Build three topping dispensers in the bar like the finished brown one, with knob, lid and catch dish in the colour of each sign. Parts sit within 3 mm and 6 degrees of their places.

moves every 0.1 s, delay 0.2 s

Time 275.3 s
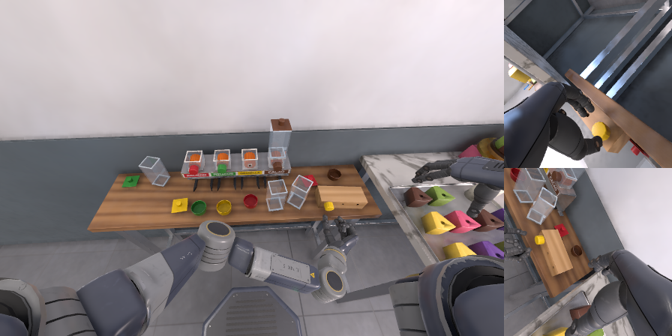C548 R616590308515598509448500585096t515488623i521606624m504606625r487607622l472604602e614591228 L570646320501508600406465503039t515480624i524426626m507426625r490460566l478461560e473611287

hold
hold
L499499504
L499499510
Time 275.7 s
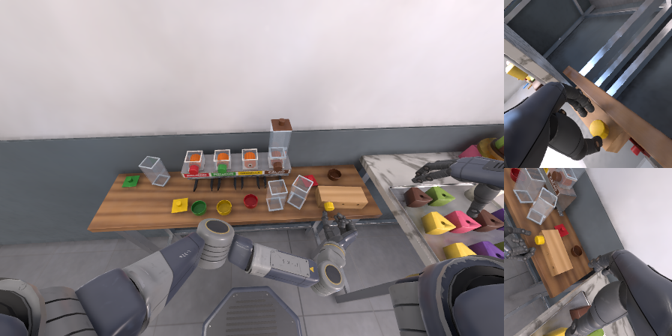C548 R616590308515598509448500585096t515488623i521606624m504606625r487607622l472604602e614591228 L570646321501508600406466504039t515480624i524426626m507426625r490460566l478461560e473611288

L499499512
L500499511
L500499509
L499499506
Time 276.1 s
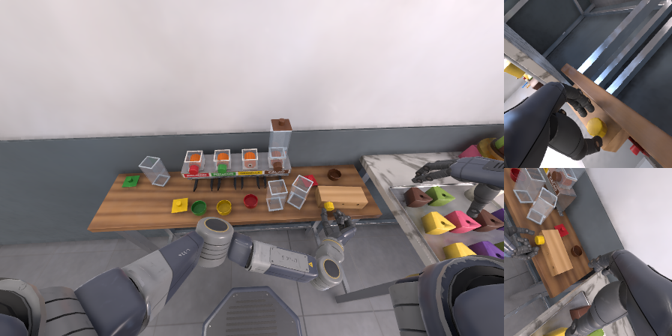C548 R616590308515598509448500585096t515488623i521606624m504606625r487607622l472604602e614591228 L570646325501508600406466504039t515480624i524426626m507426625r490460566l478461560e472610289

hold
hold
hold
hold
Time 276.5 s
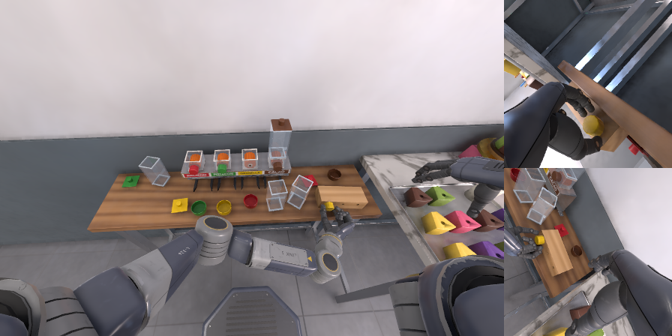C548 R616590308515598509448500585096t515488623i521606624m504606625r487607622l472604602e614591228 L570646327501508600406466504039t515480624i524426626m507426625r490460566l478461560e472610289

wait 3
Lt500494500i500506500m500504500
L499499500
Li500506500m500504500
L499499501t500495500i500506500m500504501
Lt500501500i500506500m500504501
L499499501t500501500i500501500m500505500
